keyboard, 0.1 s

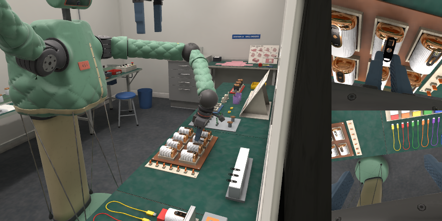R -43 9 719, 0 100 0, -33 0 -94, 110. L 139 530 1097, -21 97 10, -41 0 -91, 13. Camera 624, -1 33 94, 100 3 0

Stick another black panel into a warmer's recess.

L> a1 f1 w1 x3
